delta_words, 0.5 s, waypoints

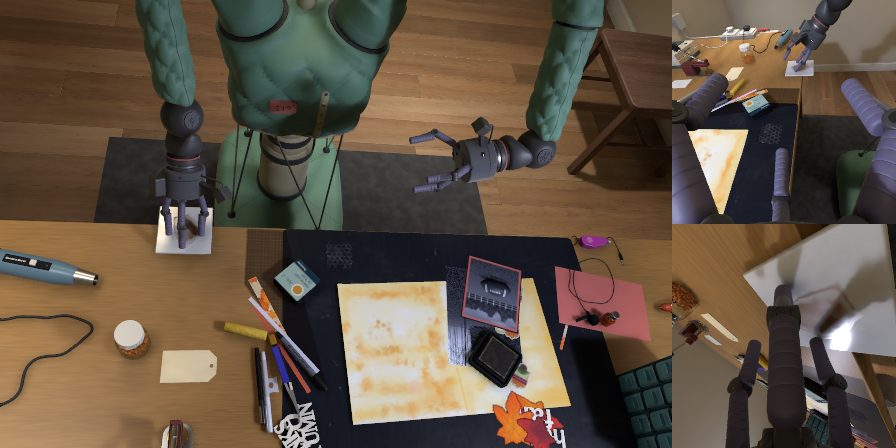R -142 989 505, 3 81 -59, -5 59 81, 61. L 291 795 580, -96 15 -22, -26 -35 90, 102. Camera 1018, 15 86 49, 99 -17 0

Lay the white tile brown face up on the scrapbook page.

R left 4 up 14 away 47 tipnear 16 ccw 1 tipright 1 open 1 L away 1 tipaway 0
